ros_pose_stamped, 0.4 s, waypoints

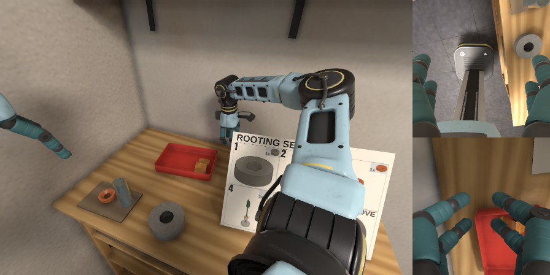R 376 -637 140, -5 -14 -99, -24 96 -12, 24, tips 19 -20 131, 19 20 131, -19 20 131, -19 -20 131. L 469 -76 371, 0 0 -100, 0 -100 0, 112, tips 19 66 131, 19 -66 131, -19 -66 131, -19 66 131. Base. Head -55 35. Camera 104 -76 581, 47 -67 -58, -82 -57 0
right_pose: {position: {x: 0.3758, y: -0.6372, z: 0.1395}, orientation: {x: 0.120, y: -0.990, z: 0.066, w: 0.035}}
right_gripper: {position: 0.0240}
right_thumb: {thumb_x: 0.0186, thumb_y: -0.0202, thumb_z: 0.1308}
right_index: {index_x: 0.0186, index_y: 0.0200, index_z: 0.1309}
right_middle: {middle_x: -0.0186, middle_y: 0.0198, middle_z: 0.1310}
right_ring: {ring_x: -0.0186, ring_y: -0.0198, ring_z: 0.1312}
left_pose: {position: {x: 0.4694, y: -0.0756, z: 0.3709}, orientation: {x: -1.000, y: 0.000, z: 0.001, w: 0.001}}
left_gripper: {position: 0.1117}
left_thumb: {thumb_x: 0.0186, thumb_y: 0.0661, thumb_z: 0.1310}
left_index: {index_x: 0.0186, index_y: -0.0661, index_z: 0.1310}
left_middle: {middle_x: -0.0186, middle_y: -0.0661, middle_z: 0.1310}
left_ring: {ring_x: -0.0186, ring_y: 0.0661, ring_z: 0.1310}
base: {forward: 0.0000, left: 0.0000, turn_left: 0.000}
head: {pan: -0.961, tilt: 0.613}

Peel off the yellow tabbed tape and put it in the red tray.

right_pose: {position: {x: 0.2183, y: -0.7176, z: 0.1630}, orientation: {x: 0.106, y: -0.994, z: 0.002, w: 0.029}}
right_gripper: {position: 0.0241}
right_index: {index_x: 0.0186, index_y: 0.0201, index_z: 0.1308}
right_middle: {middle_x: -0.0186, middle_y: 0.0202, middle_z: 0.1311}
right_ring: {ring_x: -0.0186, ring_y: -0.0202, ring_z: 0.1313}
left_pose: {position: {x: 0.4693, y: -0.0752, z: 0.3710}, orientation: {x: -1.000, y: 0.000, z: 0.000, w: 0.000}}
